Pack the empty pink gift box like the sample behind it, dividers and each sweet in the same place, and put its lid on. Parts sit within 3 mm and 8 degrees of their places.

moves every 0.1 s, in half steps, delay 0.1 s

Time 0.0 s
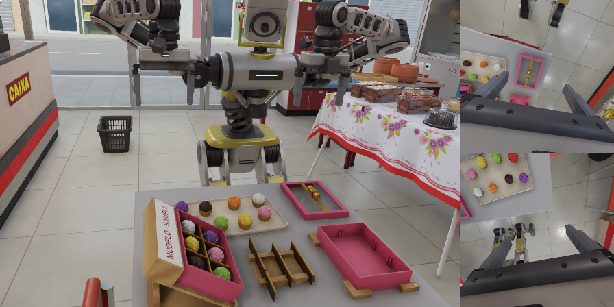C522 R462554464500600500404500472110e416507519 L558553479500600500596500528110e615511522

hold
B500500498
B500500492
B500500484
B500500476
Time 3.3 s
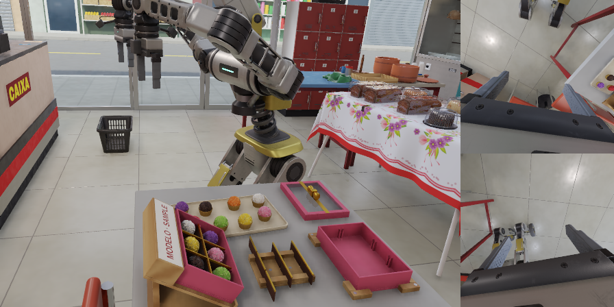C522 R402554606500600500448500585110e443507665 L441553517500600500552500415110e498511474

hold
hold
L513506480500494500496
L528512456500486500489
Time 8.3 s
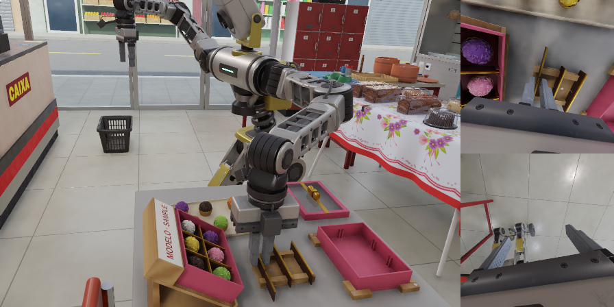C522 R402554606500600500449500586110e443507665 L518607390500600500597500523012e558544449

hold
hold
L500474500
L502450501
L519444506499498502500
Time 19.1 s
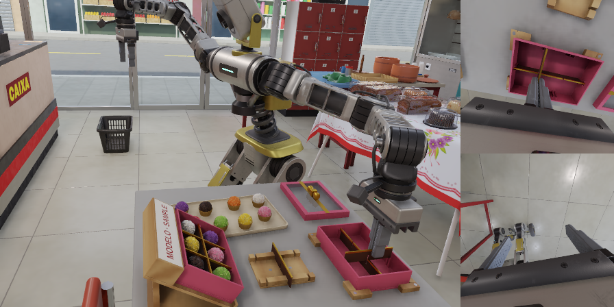C522 R402554606500600500449500586110e443507665 L573602393500600500477500597001e588554464

L500512500
L500510500
L500510500
L500512500
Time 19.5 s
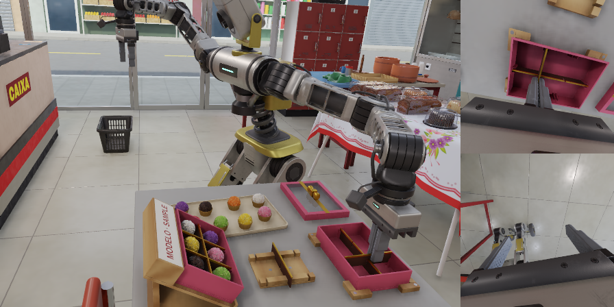C522 R402554606500600500449500586110e443507665 L573605393500600500477500597001e588554464

L500512500
Le498510499
L500502500
hold
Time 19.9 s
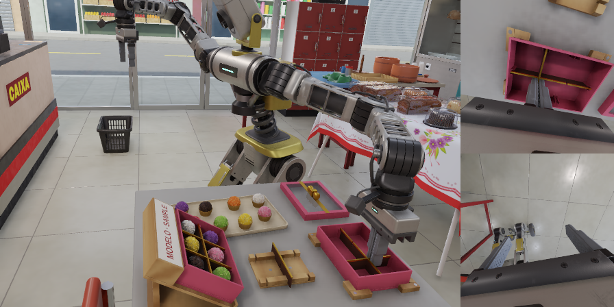C522 R402554606500600500449500586110e443507665 L573607393500600500477500597001e588555464

hold
L500502500500500500519
hold
hold
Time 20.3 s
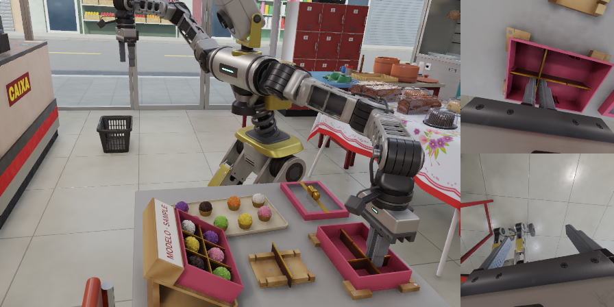C522 R402554606500600500449500586110e443507665 L573607393500600500477500597020e588555464

hold
L500494500
L500472500
L498450499500504500500
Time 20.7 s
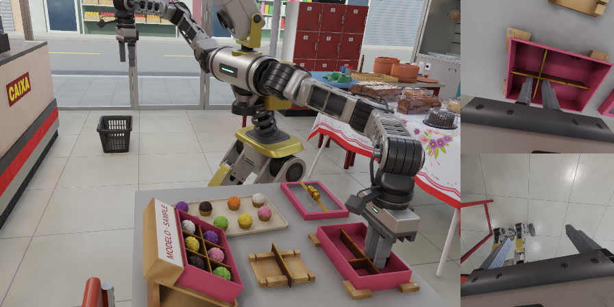C522 R402554606500600500449500586110e443507665 L573606393500600500477500597020e588555464

L483448498500516500500
L464460494500534500500
L438478489498562499500
L419492486498584499500
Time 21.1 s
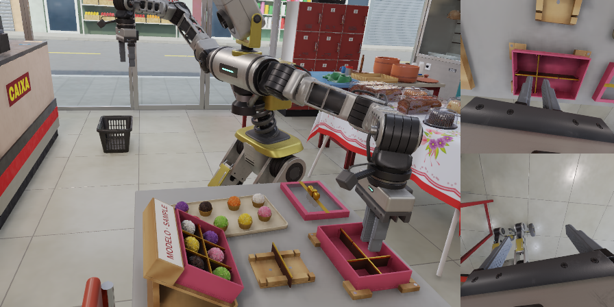C522 R402554606500600500449500586110e443507665 L566596392500600499505501600020e585552461

L410500485500592500500
L410500485500592500500
L410500485500592500500
L412500486500594500500
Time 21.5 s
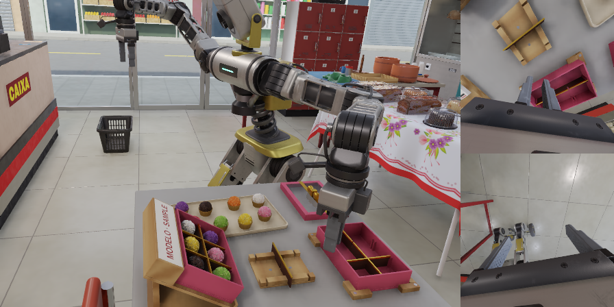C522 R402554606500600500449500586110e443507665 L548596389500600500562500579020e577547457

L421500487500594500500
L433504489500582500500e450482484
L452518492500550500500e465490490
L473526495e478496495
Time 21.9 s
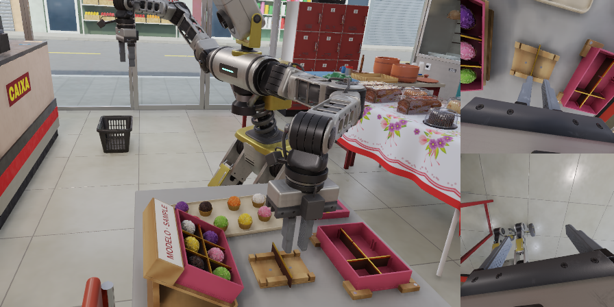C522 R402554606500600500449500586110e443507665 L531598386500600500597500524020e563543451

L490520497500502500500
hold
hold
hold
hold
